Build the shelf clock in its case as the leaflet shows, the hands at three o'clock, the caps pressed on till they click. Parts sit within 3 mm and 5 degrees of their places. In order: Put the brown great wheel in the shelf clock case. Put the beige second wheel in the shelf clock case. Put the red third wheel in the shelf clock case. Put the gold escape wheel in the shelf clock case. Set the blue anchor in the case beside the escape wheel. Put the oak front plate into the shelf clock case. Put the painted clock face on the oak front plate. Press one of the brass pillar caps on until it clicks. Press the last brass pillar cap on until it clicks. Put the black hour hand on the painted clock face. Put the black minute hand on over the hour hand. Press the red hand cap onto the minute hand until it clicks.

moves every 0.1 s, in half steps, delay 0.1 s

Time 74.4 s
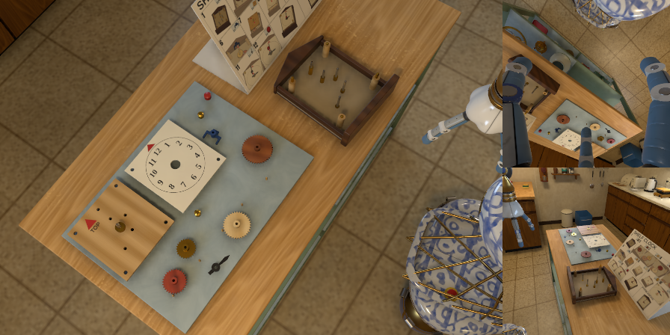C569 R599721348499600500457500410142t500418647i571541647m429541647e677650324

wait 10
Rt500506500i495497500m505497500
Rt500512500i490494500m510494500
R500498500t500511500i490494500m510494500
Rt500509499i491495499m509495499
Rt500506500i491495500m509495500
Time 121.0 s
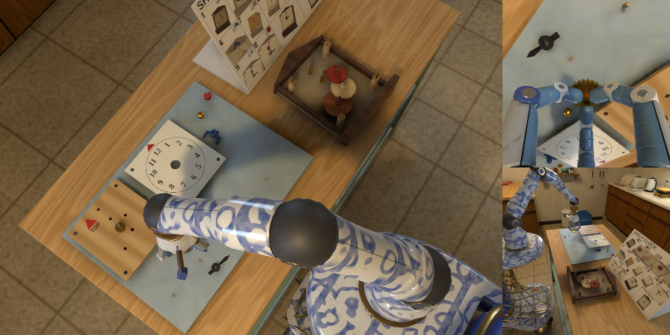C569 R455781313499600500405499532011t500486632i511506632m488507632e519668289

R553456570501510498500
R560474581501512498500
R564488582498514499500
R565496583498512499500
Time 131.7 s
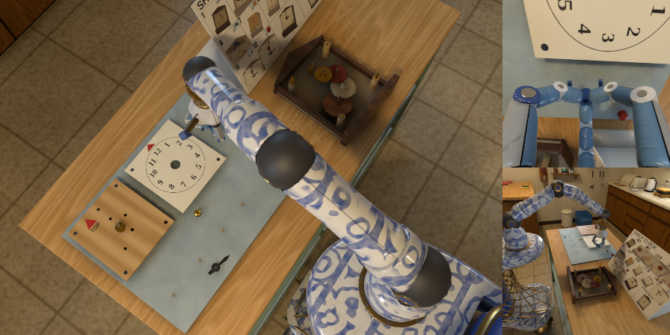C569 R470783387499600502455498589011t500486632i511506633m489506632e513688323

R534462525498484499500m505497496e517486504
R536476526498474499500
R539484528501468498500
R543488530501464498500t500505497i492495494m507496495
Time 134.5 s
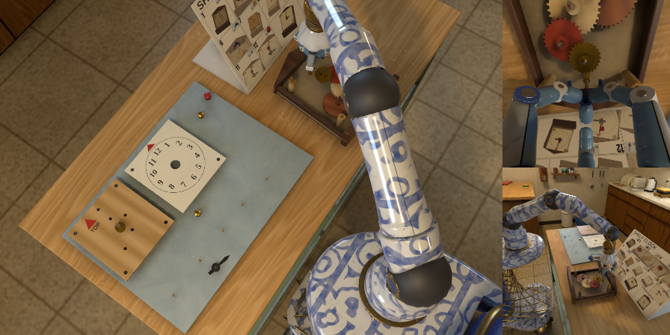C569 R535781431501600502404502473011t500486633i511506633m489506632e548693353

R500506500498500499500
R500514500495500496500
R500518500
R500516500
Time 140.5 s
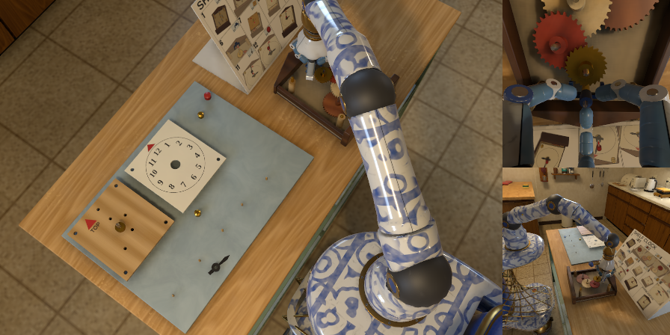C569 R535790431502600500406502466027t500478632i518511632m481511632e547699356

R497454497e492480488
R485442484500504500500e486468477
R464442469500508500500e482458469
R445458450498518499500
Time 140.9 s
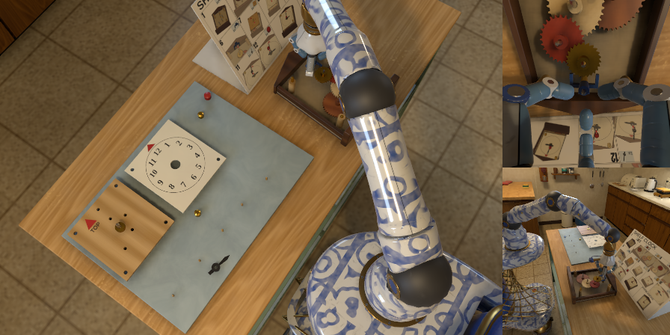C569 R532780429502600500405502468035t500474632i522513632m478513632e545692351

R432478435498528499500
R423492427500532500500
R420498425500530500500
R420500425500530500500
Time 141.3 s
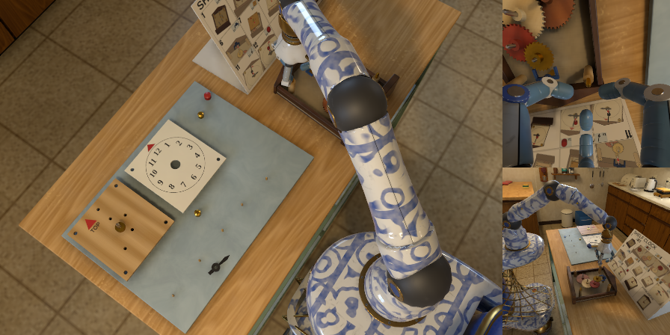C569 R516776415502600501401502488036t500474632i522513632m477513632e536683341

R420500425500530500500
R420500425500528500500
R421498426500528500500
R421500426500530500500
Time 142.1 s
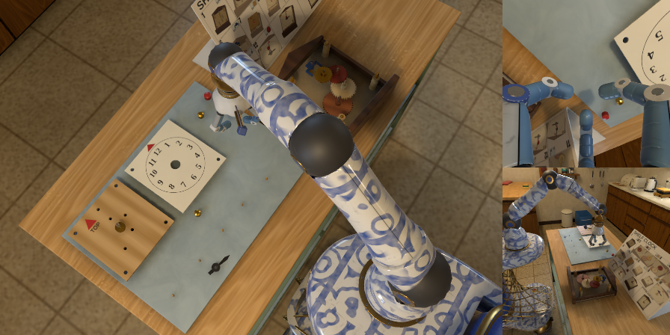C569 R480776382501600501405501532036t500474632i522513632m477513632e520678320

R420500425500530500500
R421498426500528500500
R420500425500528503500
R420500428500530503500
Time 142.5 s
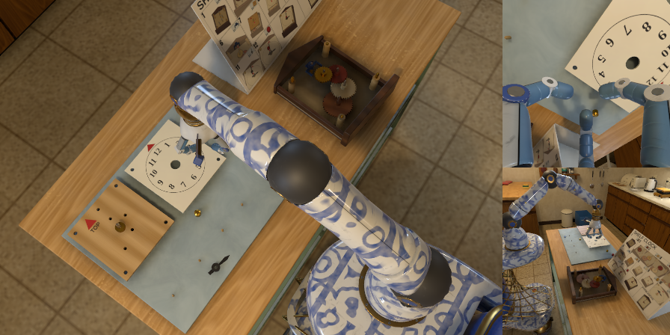C569 R462776366501600501415501552036t500474632i522513632m477513632e512681310

R420500428500530500500
R418500426500528500500
R420500425500528503500
R421500426500530503500
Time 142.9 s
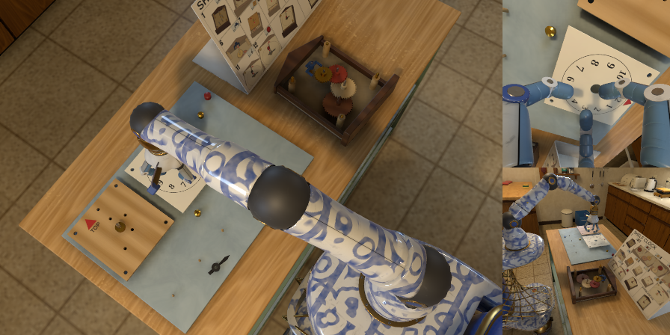C569 R444776350501600501429500570036t500474632i522513632m477513632e504687302

R420502428500530503500
R421504429500532503500
R424506432499532502500
R432514438499528502500
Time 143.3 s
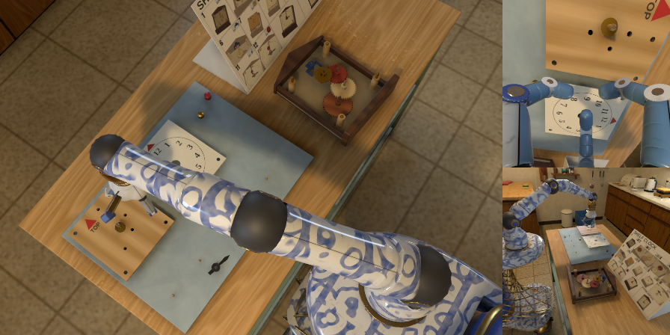C569 R426776334500600501447499585036t500474632i522513632m477513632e496698297

R441522449500522503500
R459528465500512503500
R477530480
R491520492
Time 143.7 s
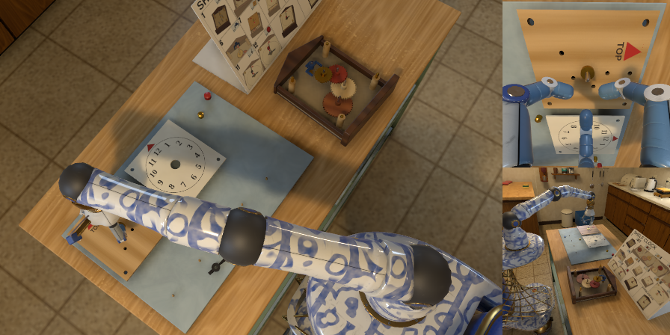C569 R415782324499600501459499591036t500474632i522513632m477513632e491709296

R497506497
R500500500500500500500
hold
hold
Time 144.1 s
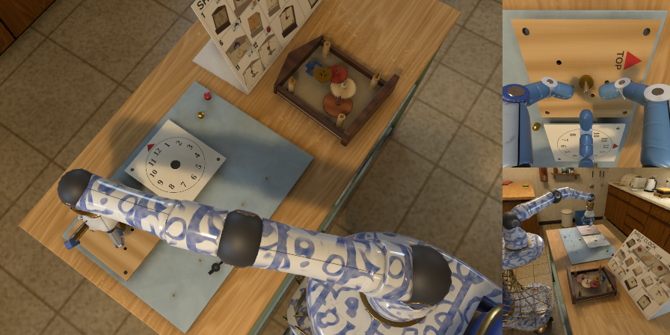C569 R414783323499600501459499591036t500474632i522513632m477513632e491710296

hold
hold
R500514500
R500530500500498500500
R500534500
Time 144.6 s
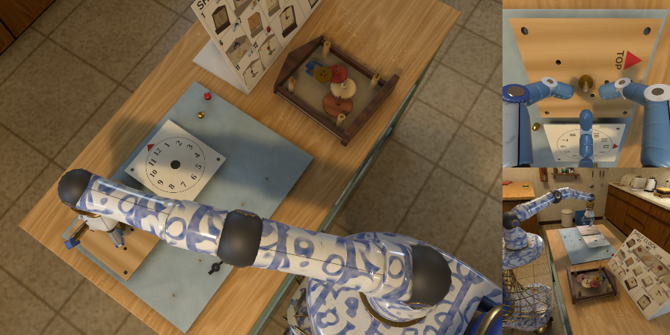C569 R414786323499600501459499591036t500474632i522513632m477513632e490712296

R501530498
R501528498
R502526501
hold
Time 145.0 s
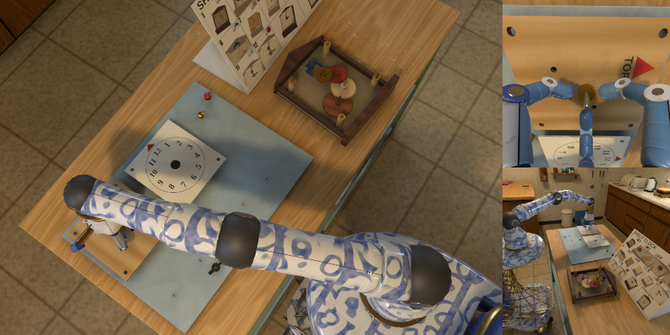C569 R414792323499600501458499591036t500474632i522513632m477513632e490714296

R500502500
hold
R500500500
Rt500503500i498499500m502499500
Rt500506500i496498500m504498500
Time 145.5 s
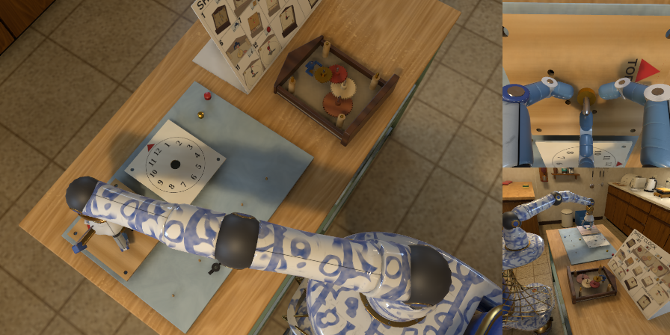C569 R414794323499600501458499591036t500474632i522513632m477513632e490714296

hold
Ri496498500m504498500
Rt500503500i496498500m504498500
Ri496498500m504498500
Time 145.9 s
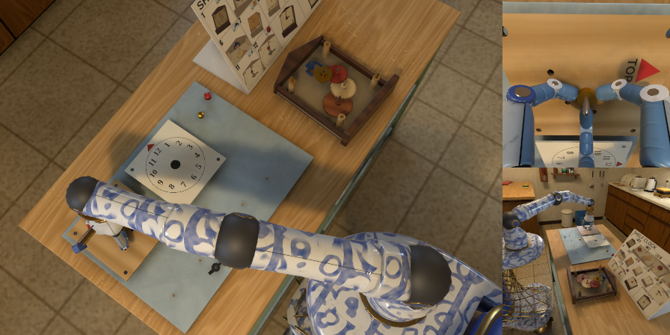C569 R414794323499600501458499591025t500480632i518510632m482511632e490714296

Rt500503500i496498500m504498500
Rt500503500i501500500m504498500
Rt500499500i500499500m500499500
Rt500502498i495497497m504497497
hold
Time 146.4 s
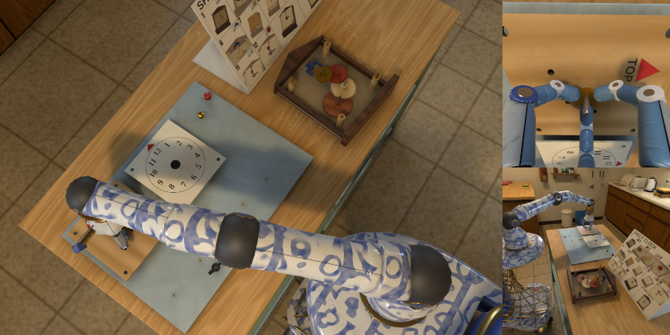C569 R414793323499600501458499591018t500482632i515509632m486508632e490714296

Rt500503498i494497497
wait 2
R500492500
R500478500
R502458501t500503499m505498498
R506440505i495496496m506498497
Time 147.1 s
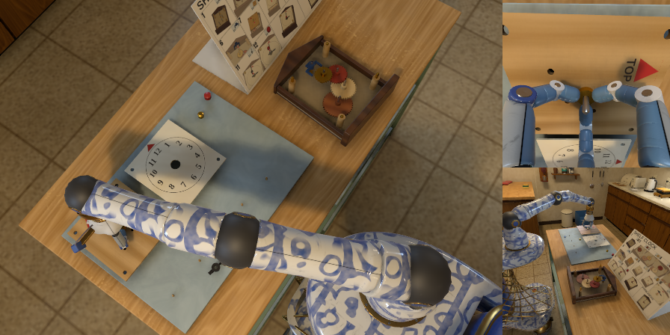C569 R414790323499600501458499591018t500482632i514509632m485508632e490712296

R525428517t500504498i494496496e518442492
R548426534t500505497i493496495m507497495e528420490
R567442548i492496495
R581466557500502500500t500506496i491495494m508496494
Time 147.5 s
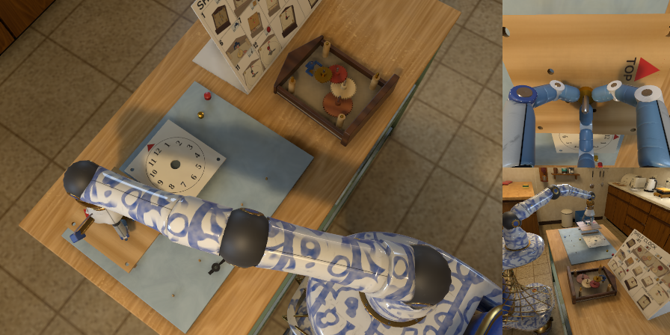C569 R421776328499600501458499591018t500482632i515508632m486508632e496696294

R587482562t500507496m509496494
R590490565500502497500i490494494m509495494
R588496563t500508495i489494493m510495493
R588500563i488493492
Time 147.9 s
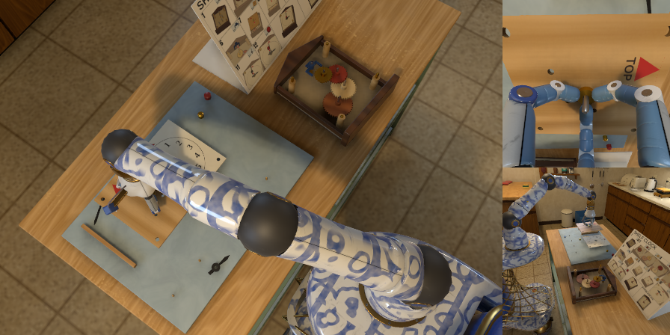C569 R440773342499600500460499592018t500482633i515508633m486508632e505683297

R588498563501502498500t500509494i488493491m511494492
R588498563
R588498563i487492490m513493491
R588498563498502499500t500510493i486492489m513493490
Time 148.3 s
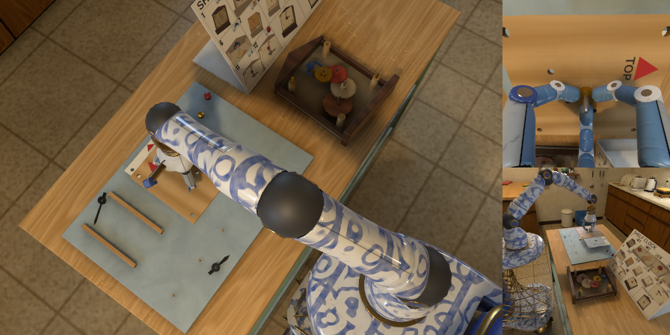C569 R460773355499600501461499592018t500482632i515508633m486508632e513675303

R587498565t500511493i485491488m514492490e527486526
R587498565
R587498562501502498500t500512492i484491487m515492488
R588498563
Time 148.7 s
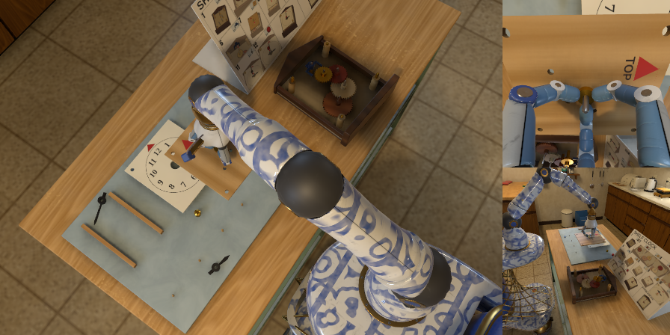C569 R479773369499600501462499592018t500482633i515508633m486508632e520672309

R587498562t500513491i483490486m516491487
R585498564498502499500
R585498564
R587498565500502500500
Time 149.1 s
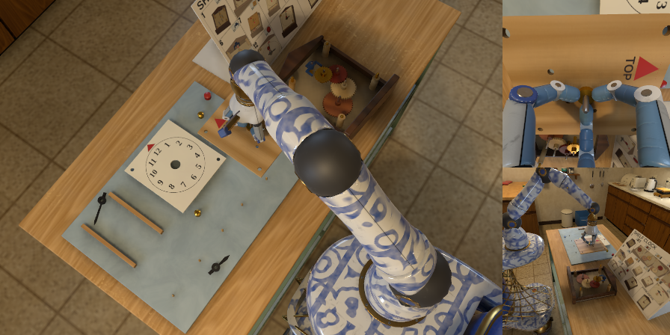C569 R499773383499600500463499593018t500483633i515508633m486508632e526671318

R588498563
R588498563501502498500
R585498564
R585498564500502500500
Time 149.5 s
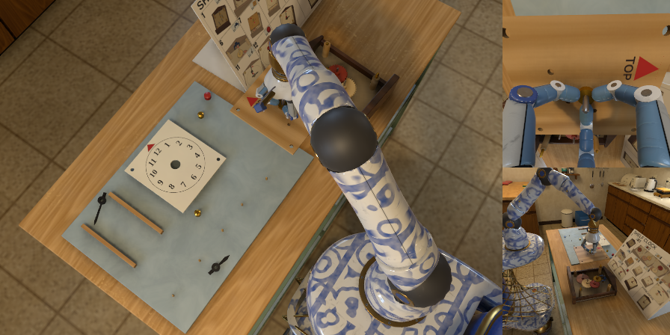C569 R518773397500600500464500593018t500483633i515508633m486508632e533673327

R588500563500502500500
R587500562e524522545
R582502561503502500500
R573508556503504500500
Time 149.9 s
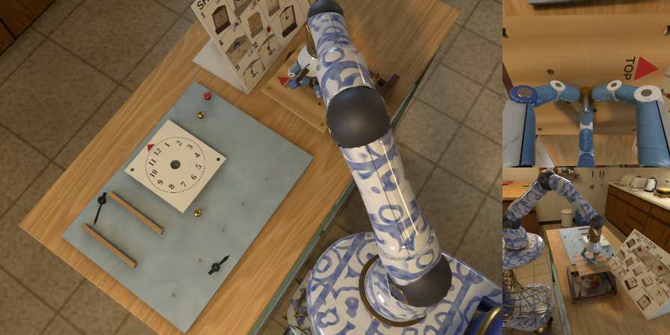C569 R538773411500600500465500594018t500483633i515508633m486508632e539678337

R557514541
R534518525500500500500
R515510510
R503502503
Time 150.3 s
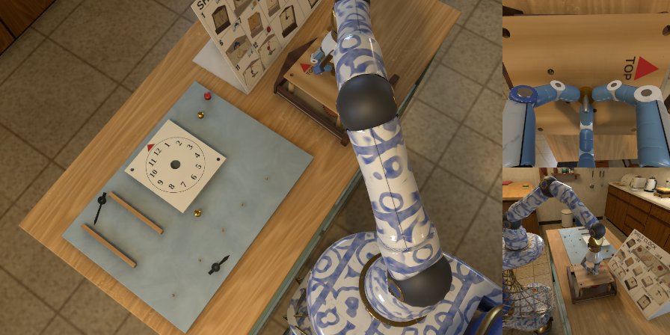C569 R548776419500600500466500594018t500483633i515508633m486508632e543682344

hold
hold
R500500500500504500500
R498500499498506499500
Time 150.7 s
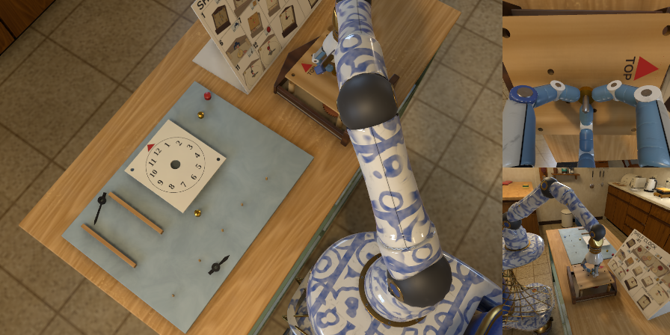C569 R549776419500600501466499594018t500483633i515508633m486508632e543682344

hold
hold
hold
R500506500
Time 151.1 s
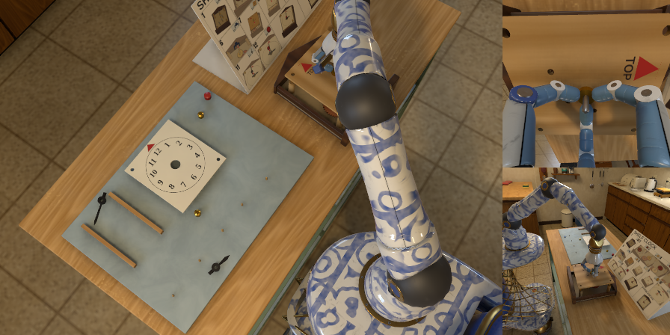C569 R548777419500600500469500595018t500483633i515508633m486508632e543683344

R500512500498500499500
R500512500
R500512500
R501514498
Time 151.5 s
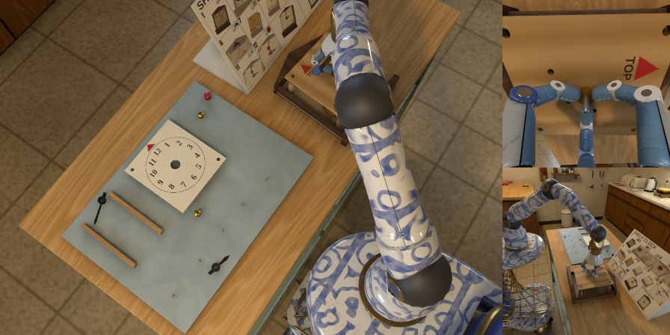C569 R548779419501600499469501595018t500483633i515508633m486508632e542684345

R501518498
R502516501
R503512503
R503506500
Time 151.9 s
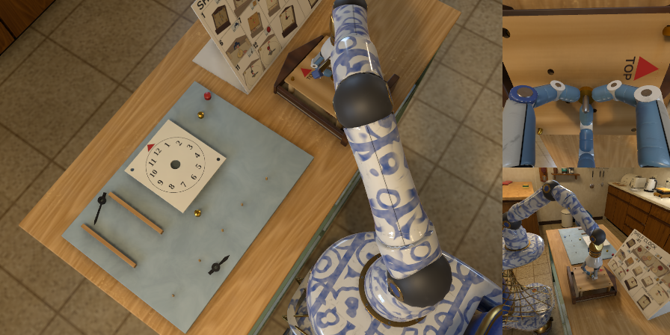C569 R548783419501600499468501595018t500483633i515508633m486508632e542686346

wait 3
R500502500t500507496i490494494m508495495
Rt500499500i499500500m501500500
Ri501500500m499500500
Rt500498500i502501500m498501500
Rt500497500i503502500m497502500
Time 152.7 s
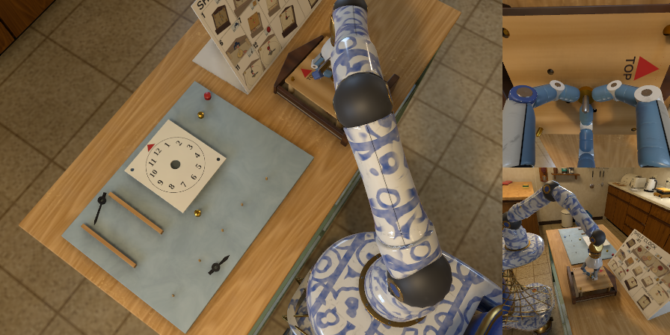C569 R549783419501600499468501595019t500482633i515508633m486508632e542686346

Rt500497500i503502500m497502500
Rt500493500i507504500m493504500
Ri505503500
hold
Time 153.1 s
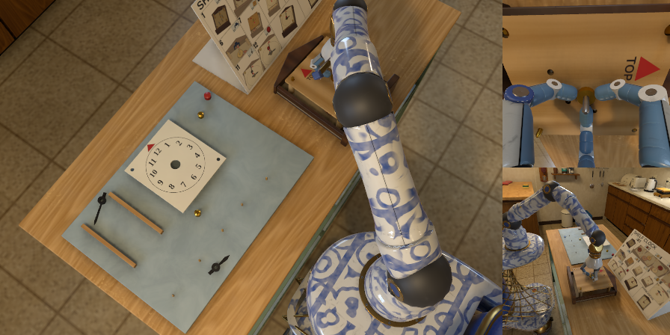C569 R549784419501600499469501595031t500476633i520512633m481511632e542686346

Rt500499500
hold
hold
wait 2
R500478500t500495500i505503500m495503500
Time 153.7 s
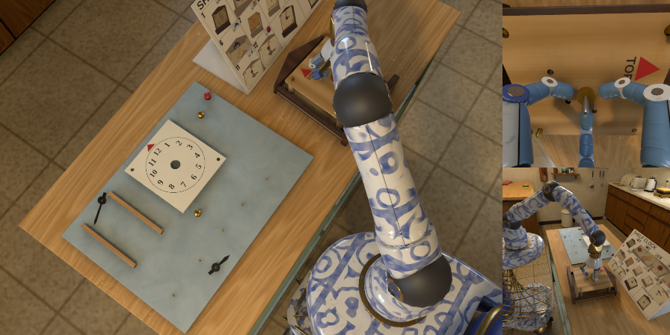C569 R549784419501600499468501595036t500474633i522513633m478513632e542686346

R498454499t500491504i509506506m491505506
R487432491t500488509i511506510m490506510
R470426482t500486512i512507511m489506511
R444446464500498500500t500482509i516509508m484509508
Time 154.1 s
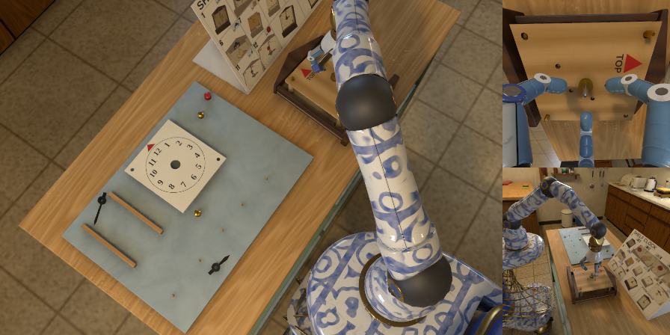C569 R545771417501600500469501595063t500460642i535520643m466520642e542680341

R421470450t500484504i516509504m484509504
R411488444500498500500m488507502
R411496444500496500500e463484454
R411500444t500497500i502501500
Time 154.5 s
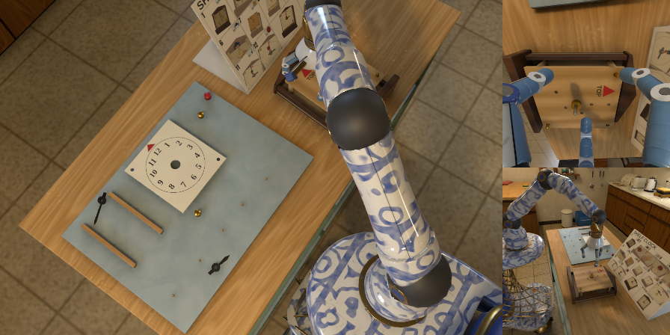C569 R527767405501600500467500594097t500444646i550528647m450529647e535674330

R410500443499498502500
R410500443499498502500
R411498444t500499500
R411500444500496500500
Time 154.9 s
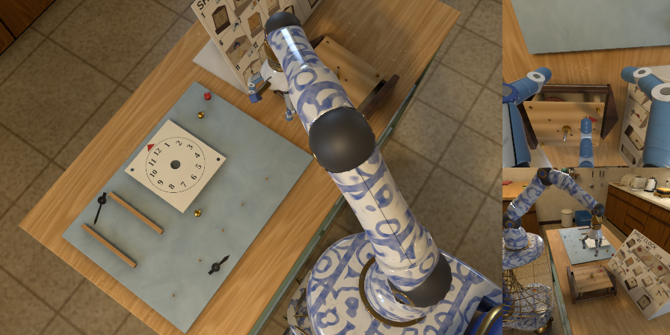C569 R507767393500600500465500594100t500442646i550529647m450529647e528672321

R411500444
R411500444
R412500442499498502500
R411500441499496502500
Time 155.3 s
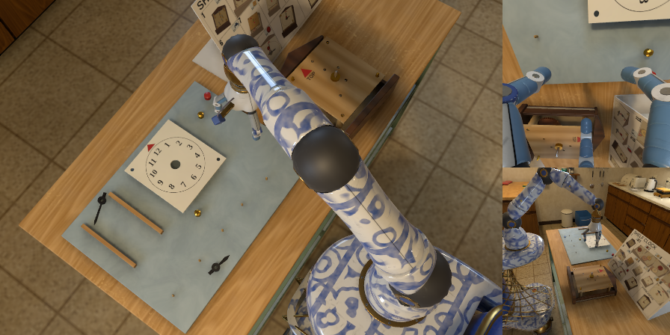C569 R487767381500600500464500593100t500442646i550529647m450529647e522673314

R411500444e464516469
R410500445500498500500
R410500443502498501500
R411500444502496501500
